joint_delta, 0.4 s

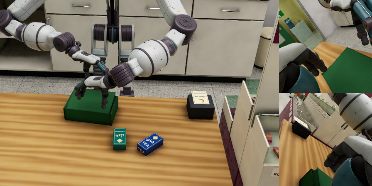R joints 42 51 -53 125 50 -36 -7, 541 -26 139, 30 28 -91, 37 84 38, 88, tips 21 3 153, 30 110 154, 5 113 154. L joints 80 25 -76 69 118 -72 -80, 709 -33 141, -8 -20 -98, 37 90 -22, 98, tips 22 1 154, 31 -116 155, 6 -118 154. Torso joints 539. Base. Camera 2080 186 1152, -82 0 -58, -2 100 2

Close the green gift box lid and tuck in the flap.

R570489485414676482463468t500516500i500482500m500482500 L501626497656462618682468t500483500i499517500m500518500 B500500500
